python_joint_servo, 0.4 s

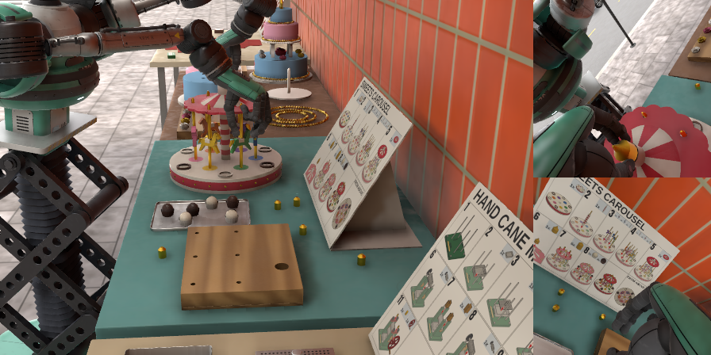R joints 113 54 -103 104 74 -60 45, 571 -176 189, 0 0 -100, 98 19 0, 21, tips 13 20 124, 21 55 126, 7 57 125, -10 40 66, -22 39 59. L joints 118 28 -108 81 134 -114 -138, 433 138 222, -1 -1 -100, 98 -19 -1, 18, tips 15 -33 124, 24 -68 125, 6 -66 125, -10 -43 56, -22 -42 51. Torso joints 257. Base. Camera 858 -1389 573, -19 91 -37, 98 20 -1
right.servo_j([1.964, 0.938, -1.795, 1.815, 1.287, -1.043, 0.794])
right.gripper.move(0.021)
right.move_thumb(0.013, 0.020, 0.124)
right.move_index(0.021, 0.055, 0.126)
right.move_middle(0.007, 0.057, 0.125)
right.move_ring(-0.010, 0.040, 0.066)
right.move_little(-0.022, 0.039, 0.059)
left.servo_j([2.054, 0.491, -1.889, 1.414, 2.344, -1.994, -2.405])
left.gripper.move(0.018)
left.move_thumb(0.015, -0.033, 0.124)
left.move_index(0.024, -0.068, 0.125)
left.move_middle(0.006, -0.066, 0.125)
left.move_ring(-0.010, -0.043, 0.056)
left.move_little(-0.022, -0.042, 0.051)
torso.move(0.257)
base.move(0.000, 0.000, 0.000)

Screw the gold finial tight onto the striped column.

right.servo_j([1.964, 0.937, -1.795, 1.816, 1.285, -1.043, 0.797])
right.move_little(-0.021, 0.039, 0.059)
left.servo_j([2.173, 0.405, -2.030, 1.470, 2.289, -2.011, -2.749])
left.gripper.move(0.003)
left.move_thumb(0.016, -0.059, 0.113)
left.move_index(0.022, -0.056, 0.122)
left.move_middle(0.006, -0.052, 0.120)
left.move_ring(-0.010, -0.044, 0.056)
left.move_little(-0.021, -0.041, 0.051)
